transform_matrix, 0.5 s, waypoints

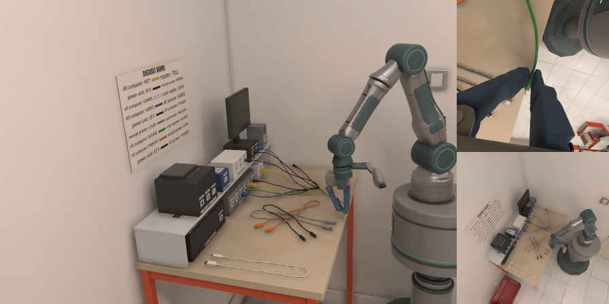R 305 285 860, -5 0 -100, -99 -10 5, 8. Base. Camera -34 1744 1594, 46 -83 -31, -88 -46 -8
matrix: 0.103 -0.993 -0.054 0.305 -0.995 -0.103 -0.004 0.285 -0.001 0.054 -0.999 0.860; gripper: 0.008
base: 0.000 0.000 0.000

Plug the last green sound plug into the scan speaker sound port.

matrix: 0.103 -0.993 -0.054 0.306 -0.995 -0.103 -0.006 0.285 0.000 0.055 -0.999 0.885; gripper: 0.006
